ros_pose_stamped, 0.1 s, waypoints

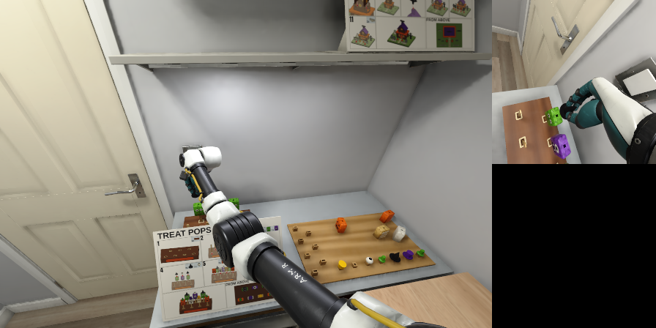R 705 -71 238, 0 0 -100, 86 51 0, 8, tips 15 32 125, 24 55 126, 7 54 125, -10 42 61, -21 41 55. Base. Head -23 33. Camera 75 -38 759, 77 -33 -55, -40 -92 0
pose: {position: {x: 0.7052, y: -0.0710, z: 0.2376}, orientation: {x: 0.497, y: 0.868, z: 0.000, w: 0.001}}
gripper: {position: 0.0076}
thumb: {thumb_x: 0.0147, thumb_y: 0.0318, thumb_z: 0.1250}
index: {index_x: 0.0242, index_y: 0.0546, index_z: 0.1261}
middle: {middle_x: 0.0066, middle_y: 0.0541, middle_z: 0.1253}
ring: {ring_x: -0.0102, ring_y: 0.0415, ring_z: 0.0606}
little: {little_x: -0.0214, little_y: 0.0406, little_z: 0.0549}
base: {forward: 0.0000, left: 0.0000, turn_left: 0.000}
head: {pan: -0.409, tilt: 0.574}

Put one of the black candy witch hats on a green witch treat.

pose: {position: {x: 0.7036, y: -0.0721, z: 0.2267}, orientation: {x: 0.497, y: 0.868, z: 0.000, w: -0.002}}
gripper: {position: 0.0000}
thumb: {thumb_x: 0.0152, thumb_y: 0.0377, thumb_z: 0.1238}
index: {index_x: 0.0230, index_y: 0.0499, index_z: 0.1242}
middle: {middle_x: 0.0065, middle_y: 0.0520, middle_z: 0.1243}
ring: {ring_x: -0.0105, ring_y: 0.0409, ring_z: 0.0603}
little: {little_x: -0.0209, little_y: 0.0406, little_z: 0.0551}
base: {forward: -0.0002, left: 0.0000, turn_left: 0.000}
